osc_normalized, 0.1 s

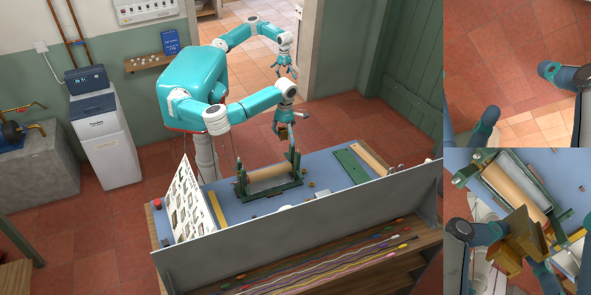R 505 -271 367, -1 0 -100, -79 -62 1, 23, tips 0 -18 121, 85 0 117, 0 18 121, -80 0 120. L 397 373 262, 1 0 -100, -55 -83 0, 52, tips 0 33 123, 92 0 112, 0 -33 123, -95 0 110. Base. Camera 662 -1363 1292, -28 68 -67, 95 30 -8

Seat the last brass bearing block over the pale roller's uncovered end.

[0.000, 0.000, 0.000, 0.000, 0.000, 0.000, 0.87, 0.000, 0.000, 0.000, 0.000, 0.000, 0.000, 0.000, 0.000, 0.000, 0.000, 0.000, 0.000, 0.000, 0.000, 0.000, 0.000, 0.000, 0.000, 0.17, 0.000, 0.000, 0.000, 0.000, 0.000, 0.000, 0.000, 0.000, 0.000, 0.000, 0.000, 0.000, 0.011, -0.013, 0.079]
